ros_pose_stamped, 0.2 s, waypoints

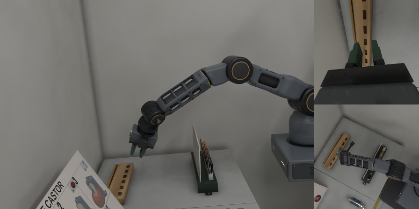R 718 103 139, 45 -29 -85, -89 -22 -40, 26. Camera 451 1373 602, 13 -97 -22, -99 -11 -10
pose: {position: {x: 0.7176, y: 0.1029, z: 0.1387}, orientation: {x: -0.730, y: 0.624, z: -0.275, w: 0.039}}
gripper: {position: 0.0255}

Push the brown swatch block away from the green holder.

pose: {position: {x: 0.7132, y: 0.1026, z: 0.1526}, orientation: {x: -0.729, y: 0.626, z: -0.274, w: 0.036}}
gripper: {position: 0.0495}
